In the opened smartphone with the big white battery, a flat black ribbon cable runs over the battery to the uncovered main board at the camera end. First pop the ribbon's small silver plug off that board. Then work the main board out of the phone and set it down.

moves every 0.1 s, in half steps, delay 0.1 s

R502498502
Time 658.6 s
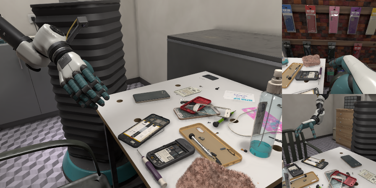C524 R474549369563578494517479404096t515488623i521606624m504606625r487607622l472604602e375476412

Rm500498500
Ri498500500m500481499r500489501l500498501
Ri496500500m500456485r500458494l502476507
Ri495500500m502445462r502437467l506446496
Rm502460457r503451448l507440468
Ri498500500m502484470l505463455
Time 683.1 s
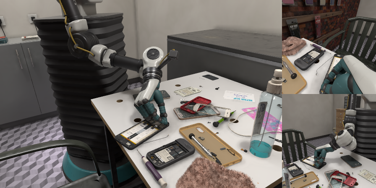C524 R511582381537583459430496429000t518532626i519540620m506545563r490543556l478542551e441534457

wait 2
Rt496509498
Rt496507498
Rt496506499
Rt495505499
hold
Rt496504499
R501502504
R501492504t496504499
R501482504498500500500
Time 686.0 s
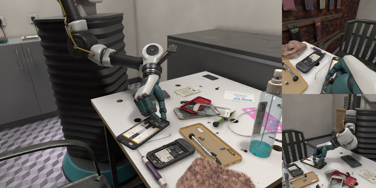C524 R511578382538582456430494429000t515537624i516558625m506543574r490540566l479539560e440534458

Rt501514495i502486495m500500497r500500498l500500498
Rt501505498i501494498m500500499r500501500l500500499
Rt501513495i502488495m500500497r500501498l500501498
Rt501505498i501495498m500500497r500500497l501501497
Rt500499501i500502501m500500497r500500497
Rt500498501m500500497r500500497l500500498
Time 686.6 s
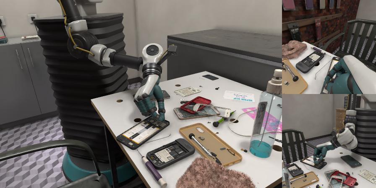C524 R511578382538582456430494429000t515541623i517554624m506543570r490541562l479540556e440534458

Rt500499500m500500497r500501497l500500498
Rt500501500m500500505r500500504l500499504
Rt501509497i501492497m500500503r500500503l500500503
Rt502516494i503485494m500501499r500500499l500501500
Rt500496501i499504501m500500502r500500502l500500502
Rt499493502i498502501l500499502
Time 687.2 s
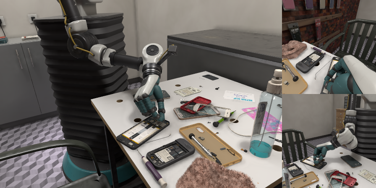C524 R511578382538582456430494429000t516542623i519553624m506544570r490541563l479540557e440534458

Rt499489501i498502500
hold
Ri500499500
hold
hold
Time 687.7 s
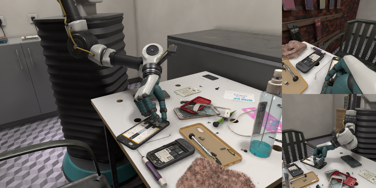C524 R511578382538582456430494429002t515532624i516554625m506543574r490541566l478539559e440534458

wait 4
R505504503
R507512507
R507516507
R503514506
R500510502
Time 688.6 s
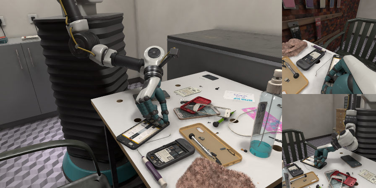C524 R512581382538582456430494429002t515532624i516554625m506543574r490541566l478539559e442534458

R498508502
R498508500t500500501
R498510500t499499502
R500510500t498498502
Rt497496502
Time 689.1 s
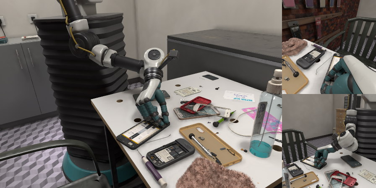C524 R512582383538581456430494429000t517533625i516554625m506543574r490541566l478539559e442534458

Rt496494501
Rt496492500
R500512500t495489499
R500506500502500500500t494487499
R498496498506500497500t494487499
R498490498509500494500t493488501
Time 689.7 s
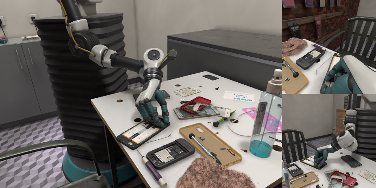C524 R512582382539581457430497429007t515527623i516554625m506543574r490541566l478539559e441534458

R499492496511498492500t495497502
R499496496507498493500t498503502i500501500
R499500496503500495500t500504501
R500504500t500503500
R500510500
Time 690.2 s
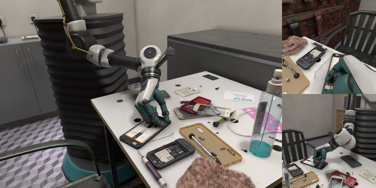C524 R512581381544581462430504429010t511524625i516555625m506543574r490541566l478539559e439534456

R498512502
R498512500500500502500
hold
R500510500
hold
Rt499506500
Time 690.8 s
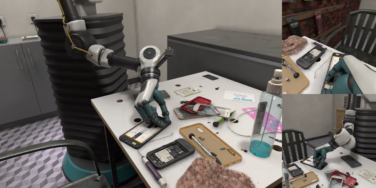C524 R512581381544581462430505428010t513524625i517554625m506543574r490541566l478539559e439534456

Rt500515499
Rt501519498
Rt501524495
Rt501528491
Rt502529488
Rt501524489
